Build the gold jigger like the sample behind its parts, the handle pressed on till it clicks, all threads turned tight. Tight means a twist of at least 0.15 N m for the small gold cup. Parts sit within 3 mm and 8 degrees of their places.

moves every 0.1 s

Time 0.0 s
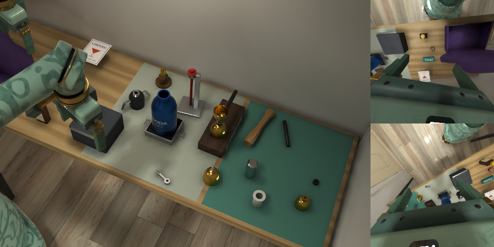C554 R448713398499600500427499568110e400652344 L391726482499600500427499569110e332672524

R500500500500500500460 L499500500500500500460
R507505499503504497460e504511491 L499500499500490500460
R518514497507511493460e508525480 L499501497500475500460
R534524499514517487460e509535473 L499502495500463500460
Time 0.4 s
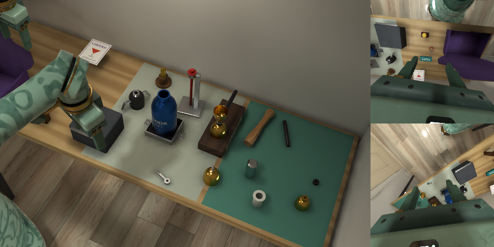C554 R454717398507599507435499576053e402657340 L391726481499600500413499549056e332673524

R550531504521521481462 L499503495500456500460
R556528513525518477500 L498503495500453500488
R555520524526511474500 L498503495500452500500
R549509536527503473500 L498503495500452500500
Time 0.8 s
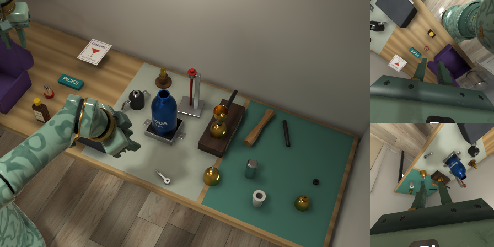C554 R475728403538586533451489586030e406675330 L390728480499600500401499490029e333675524

R540498546526496473500 L498503495500452500500
R527487554525490472500 L498503495500452500500
R514479560523484472500 L498503495500452500500e505510501
R498473565521478471500 L498503495500451500500
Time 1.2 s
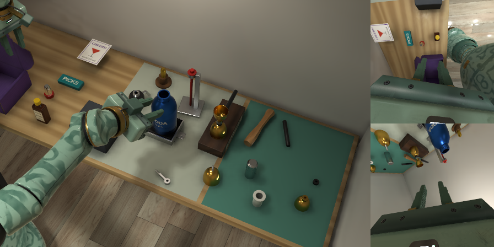C554 R487724426558548566433481572030e415690330 L390729477499600500433500426029e335678524

R485470564518475471500 L498503496500452500500
R471471561514473472500 L498503495500453500500
R459473558511471472500 L497503495500452500500
R450479553508469472500 L497503495500452500500
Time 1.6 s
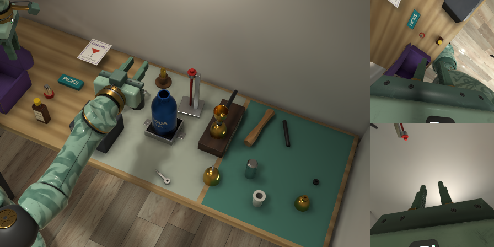C554 R473711456533506594406507532030e425703336 L389731475499600500507500400029e336681524

R444485548506469471500 L498502495500452500500
R438493541503468470500 L498503495500452500500e505513501
R434502534499467469500 L498503495500452500500
R433516527495465467500 L498503495500452500500
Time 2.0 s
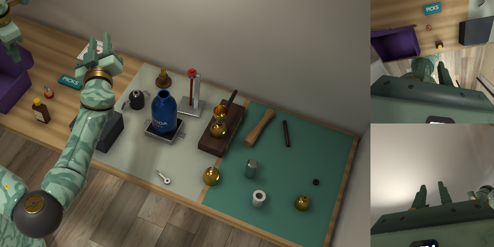C554 R446709473485500599414549487030e434708347 L388732473500600500572500430029e338686525

R435528519492465464500 L498503495500453500500
R444539510488466462500 L498503495500453500500
R457548502485467460500e516497532 L498503495500452500500
R475552495482470459500 L498503495500452500500
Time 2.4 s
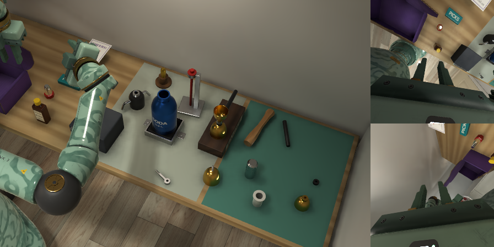C554 R426725476451531582461576448030e441710359 L388733471500600500599500485029e340691524

R494553489480473458500 L498503495500452500500
R514548484479477457500 L498502495500457500500e505516498
R532541481478481455500 L498502496500465500500e504514498
R550529480477485454500 L499501498500478500500
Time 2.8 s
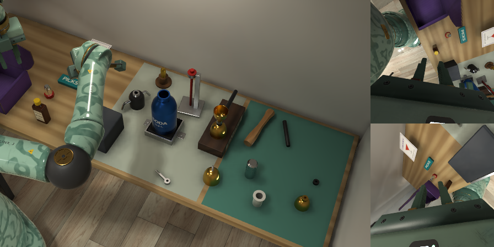C554 R433747469470585543538552423030e445705371 L387734469500600500586500551029e342696523

R562515479476488455500 L499501499500491500500
R561501481479493460500
R550492486485496469500
R531491491491498481500
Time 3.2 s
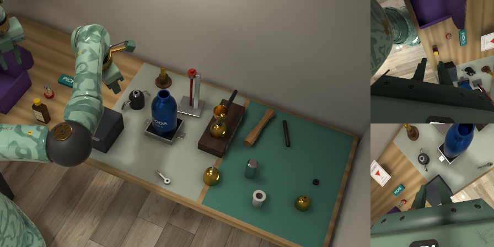C554 R457748462516597518561504421030e446696379 L387735469500600500584500554029e342697523

R513495496496500491500
hold
hold
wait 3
R498500500 L499499500
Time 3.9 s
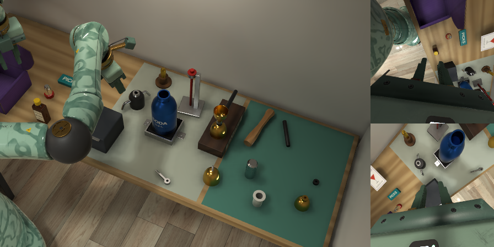C554 R459747462521597516561500421030e446694380 L387735469500600500584500554029e342697523

hold
hold
hold
B500498500
B501493501
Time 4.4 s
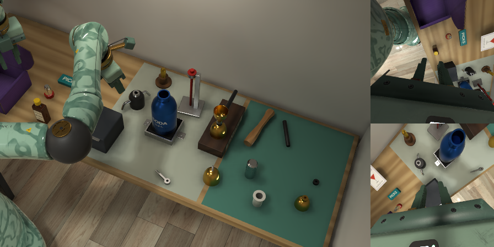C554 R459747462521597516561500421030e446695380 L387734469500600500584500554029e342697523

L500499499 B502487503
B503481504
B503474505
B504468506
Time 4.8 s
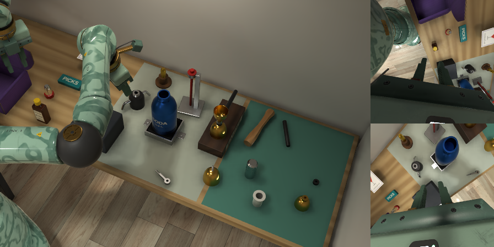C554 R465747459521597516562500421030e453695377 L393734465500600500583500555029e347697519

B505462507
B506458508
B506453509
B507449510
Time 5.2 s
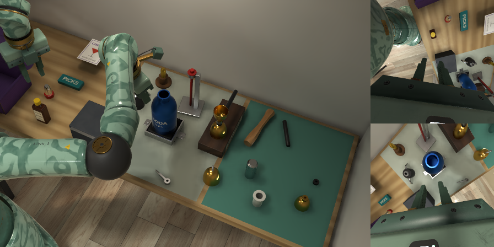C554 R479747452520597516563500423030e469695370 L407734457500600500582500557029e360697509

B507446510
B508443510
B508442511
B508440511
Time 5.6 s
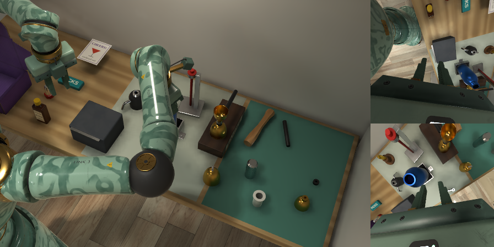C554 R498747443520597517566500425030e491694361 L426734445500600500580500560029e377697496

B508439511
B509440511
B509442511
B508444511
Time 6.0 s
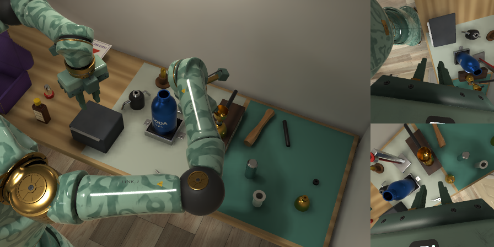C554 R517747435519597518568500427030e514695352 L444734435500600500578500562029e396697484

B507445511
B507449509
B506453508
B506457508
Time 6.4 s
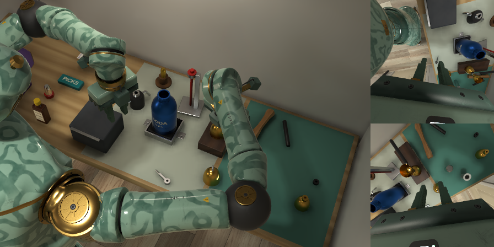C554 R537747427518597518570500429030e535695344 L465734425500600500576500565029e413697473

B505463508
B504468506
B503474505
B503480503
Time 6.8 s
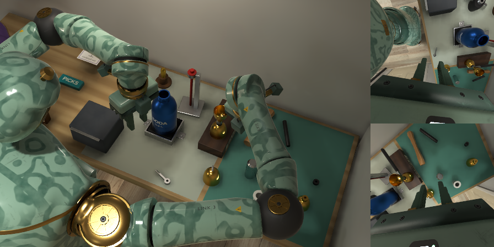C554 R549747423518597519572500430030e548695340 L477734419500600500575500566029e424697466

B502487502
B501494501
hold
hold
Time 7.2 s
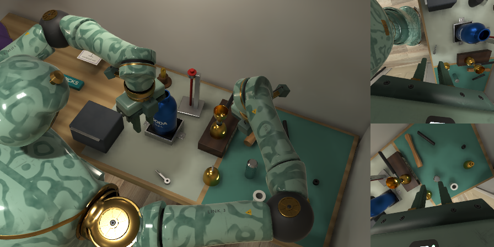C554 R552747422518597519572500431030e552695339 L480734418500600500575500566029e427697465

hold
hold
R511508497 L505514498
R522518495500501500500 L510531496499500499500
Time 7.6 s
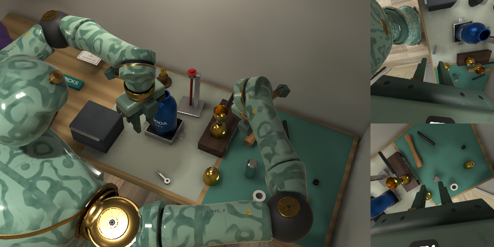C554 R553748421518597519572500431030e552695339 L480737418500600500575500566029e427698465

R534527492500502500500 L515546494498500498500
R541533490500502500500 L518554493498500498500
R544535489500502500500 L519558492498500498500
R545536489500502499500 L519559492498499498500
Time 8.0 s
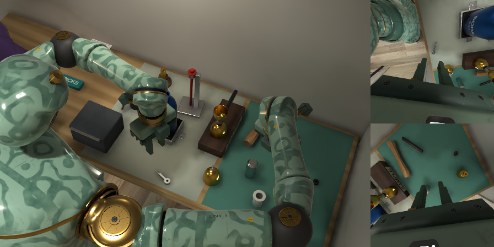C554 R570762418518597518570500429030e552702336 L488759415502600497575500566029e430714462

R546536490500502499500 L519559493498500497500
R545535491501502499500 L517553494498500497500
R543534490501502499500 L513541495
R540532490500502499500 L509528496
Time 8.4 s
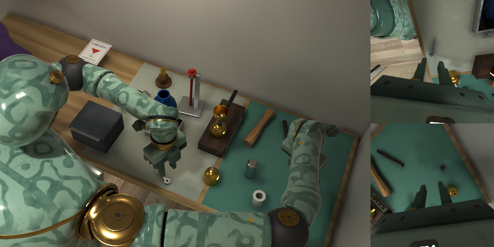C554 R589778414518597517568500427030e552709338 L495781412505600494574501567029e432729456

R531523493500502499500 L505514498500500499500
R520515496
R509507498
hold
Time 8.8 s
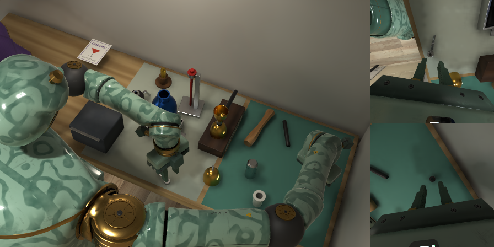C554 R599786412519597517567500426030e552713342 L496785412505600494574500567029e432731454

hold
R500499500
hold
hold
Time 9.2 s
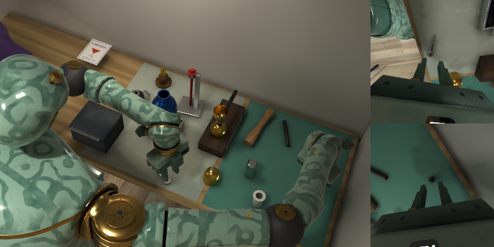C554 R599786412519597517567500426030e552713342 L496785412505600494574500567029e432731454

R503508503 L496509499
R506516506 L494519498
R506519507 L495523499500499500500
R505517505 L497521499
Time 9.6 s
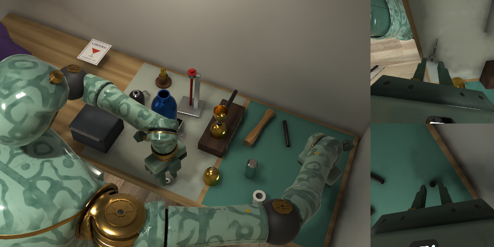C554 R601791413519597517567500426030e551716347 L495791411505600494574500567029e430735454

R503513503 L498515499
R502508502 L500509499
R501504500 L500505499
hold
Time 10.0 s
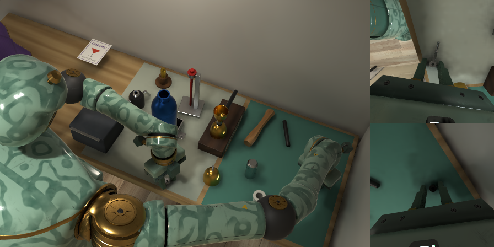C554 R602795415519597517567500426030e551719350 L494795411506600494574500567029e430737453

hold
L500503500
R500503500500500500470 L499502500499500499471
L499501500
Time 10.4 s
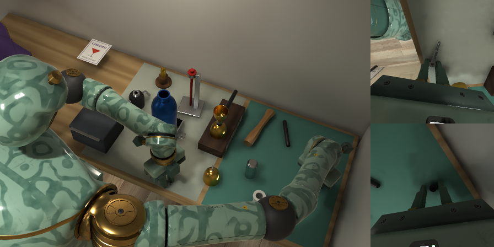C554 R602795415519597518567500425030e551719350 L494795411506600493574500567017e430737453

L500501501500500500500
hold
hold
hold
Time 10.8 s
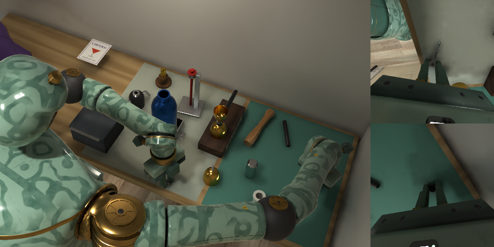C554 R602795415520597517567500425017e551719350 L494795411506600493574500567017e430737453

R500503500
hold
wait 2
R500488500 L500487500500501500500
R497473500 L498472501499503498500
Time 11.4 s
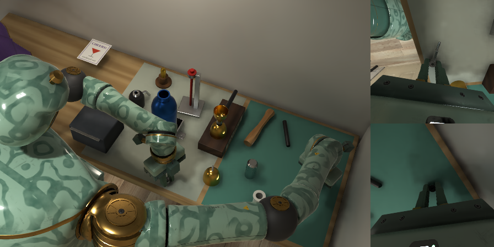C554 R602792415519597517567500426017e551718349 L494792411506600493575500566017e430736454

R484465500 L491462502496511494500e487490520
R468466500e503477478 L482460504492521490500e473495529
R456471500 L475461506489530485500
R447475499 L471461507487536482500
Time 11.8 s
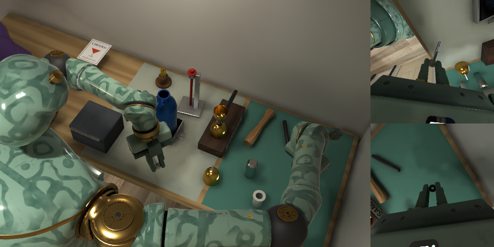C554 R588778415520596518567500426017e552709340 L486775413519595476592491537017e419733466

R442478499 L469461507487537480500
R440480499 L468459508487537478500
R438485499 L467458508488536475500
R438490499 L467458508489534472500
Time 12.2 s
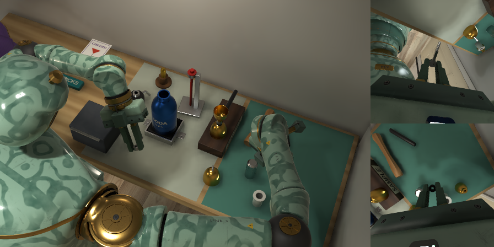C554 R565771414520596518567500425017e552705333 L474759417528582450594466495017e397734477

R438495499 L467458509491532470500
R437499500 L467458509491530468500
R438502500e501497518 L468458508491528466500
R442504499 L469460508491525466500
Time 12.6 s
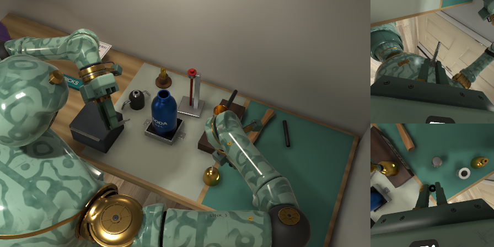C554 R536770414520596518567500425017e552704337 L458739421534556424551422465017e377737479

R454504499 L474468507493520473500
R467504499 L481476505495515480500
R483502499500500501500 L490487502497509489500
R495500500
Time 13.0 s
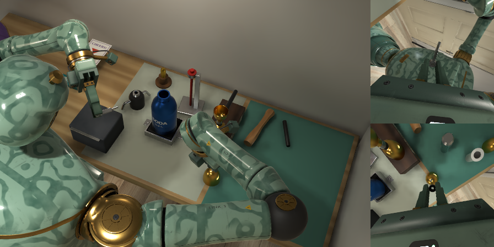C554 R524772413520596517567500425017e552705344 L451731423531543415523410463017e369739479

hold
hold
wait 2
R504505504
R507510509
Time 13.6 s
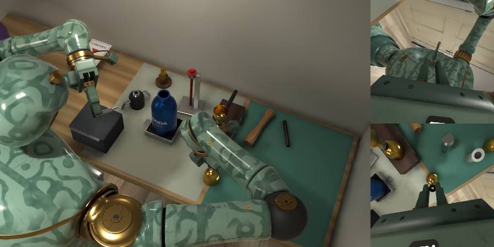C554 R525773414519597517567500425017e552705345 L451731423531542415524410464017e369739479

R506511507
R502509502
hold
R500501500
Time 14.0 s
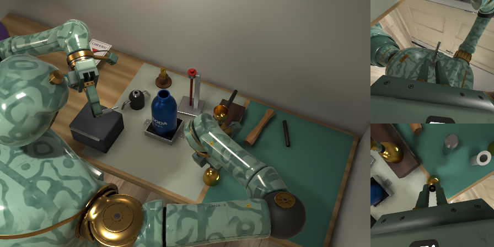C554 R526776416519597517567500425017e552707346 L451731423531542415524410464017e369739479

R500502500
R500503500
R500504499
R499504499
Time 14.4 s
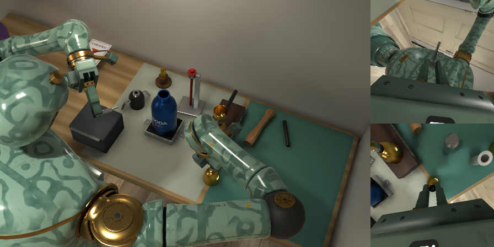C554 R526778416519597517567500425017e552708346 L451731423531542415524410464017e369739479

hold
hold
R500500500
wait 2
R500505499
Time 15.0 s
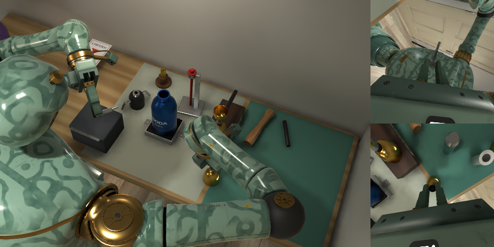C554 R526779416519597517567500425017e552708346 L451731423531542415524410464017e369739479

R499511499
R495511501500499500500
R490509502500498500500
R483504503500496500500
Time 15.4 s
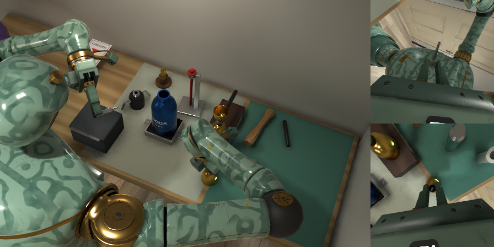C554 R524783417519597518568500426017e552711348 L451731423531543415524410464017e369739479

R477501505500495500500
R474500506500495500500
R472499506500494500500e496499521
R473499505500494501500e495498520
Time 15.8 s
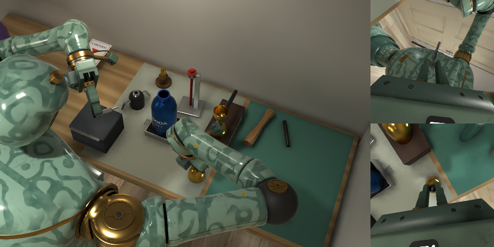C554 R514783419518596519573500432017e550711356 L451731423531543415524410464017e369739479

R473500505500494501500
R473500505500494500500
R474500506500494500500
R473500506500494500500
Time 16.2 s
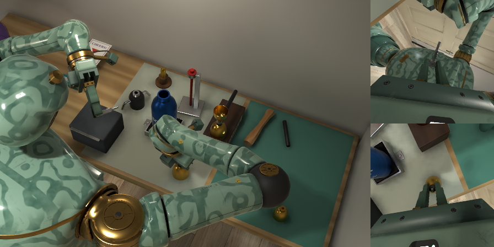C554 R502783422516597520579500439017e548711366 L451731423531543415524410464017e369739478

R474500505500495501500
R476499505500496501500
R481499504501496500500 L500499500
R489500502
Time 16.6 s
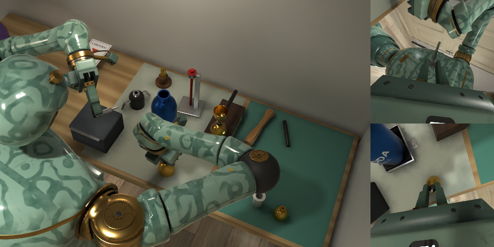C554 R492783424514597522583500445017e544713374 L451731423531542415524410464017e369739478

R496500500500499500513
hold
hold
hold
R501497500
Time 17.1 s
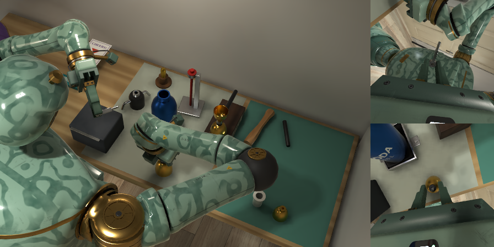C554 R491783424514597522584500445030e543713375 L451731423531542415524410464017e369739478

R501484500
R504472499500500500496
R517470495501497500500
R534475492503494500500
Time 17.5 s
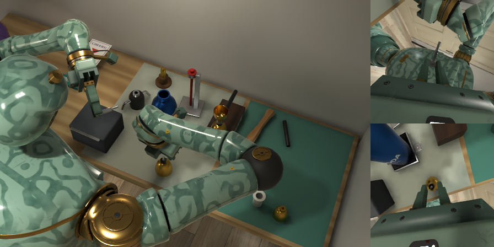C554 R495774423514596523585500447026e546707370 L451731423531542415524410464017e369739478

R548482491504492500500
R556488491504491499500
R560491496504491499500e508495443
R561493503504491499500e503497455
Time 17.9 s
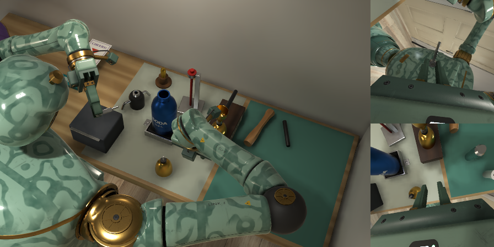C554 R515768420511595529590503457026e552704344 L451731423531542415524410464017e369739478

R560496510504491499500e501501468
R560498515505491498500e500503480
R559500519505491498500e500503492
R558501521505491498500e500503502
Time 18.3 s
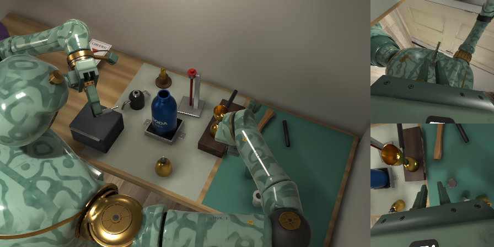C554 R544767427507592538596504472026e552704335 L451731423531543415524410464017e369739479

R556504525505491498500
R553508528505491497500
R550513532505490497500
R547517536506490497500
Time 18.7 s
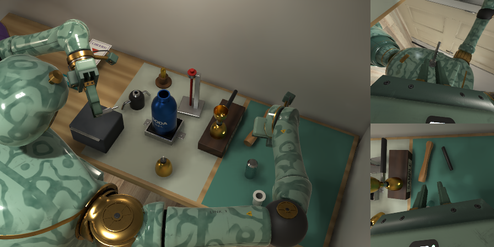C554 R565770437504590544599503484026e552708343 L451731423531543415524410464017e369739478

R542522539506491497500
R535524539505492497500
R525521532504494498500
R516516523503496498500
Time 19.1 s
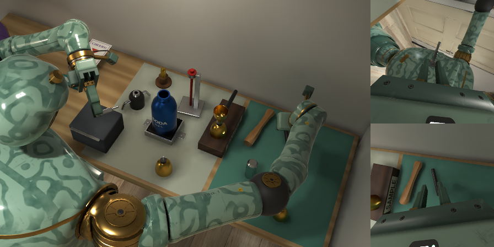C554 R584780454500586552600501498026e547717365 L452731423531543415524410464017e369739478

R507509512
R500503505
R498501502500499500500
hold
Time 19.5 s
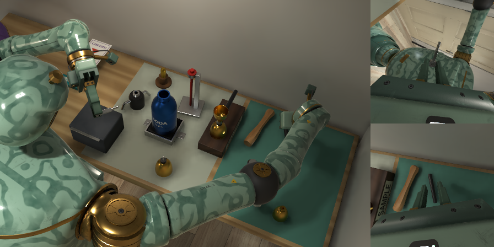C554 R587782457500585553600500500026e544720371 L451731423531542415524410464017e369739478

R498500501500500500500
hold
hold
R498511498
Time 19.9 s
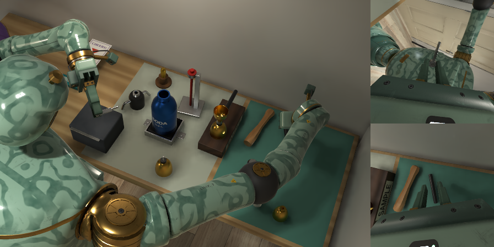C554 R586782457500585553600500500026e544720371 L451731423531542415524410464017e369739478

R497523497
R497526499
R498523503
R499517505
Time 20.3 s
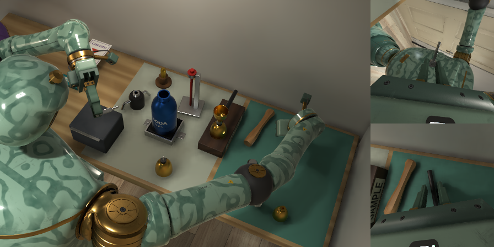C554 R585792457500585553600500500026e542726374 L452731423531543415524410464017e369739478

R499511505
R500505502
R500503500500500500474
hold
